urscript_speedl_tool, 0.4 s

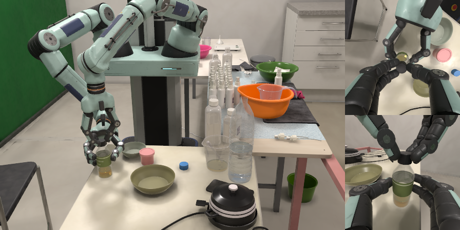R -267 665 1177, 14 26 -96, -99 0 -14, 43, tips 0 -33 176, 15 32 178, -15 34 178. L -267 586 1173, 0 100 0, 87 0 49, 15, tips 0 20 176, 15 -16 177, -15 -19 177. Camera 737, -1 39 92, 100 3 0

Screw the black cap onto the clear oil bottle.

speedl(in_tool([0.000, 0.000, 0.000, 0.00, 0.00, 0.00]), a=5) # right
rq_move(207) # right
set_thumb([0.000, 0.000, 0.000]) # right
set_index([0.000, 0.000, 0.000]) # right
set_middle([0.000, 0.000, 0.000]) # right
speedl(in_tool([-0.004, 0.004, 0.001, -0.01, 0.00, 1.65]), a=5) # left
rq_move(254) # left
set_thumb([0.000, 0.000, 0.000]) # left
set_index([0.000, 0.000, 0.000]) # left
set_middle([0.000, 0.000, 0.000]) # left
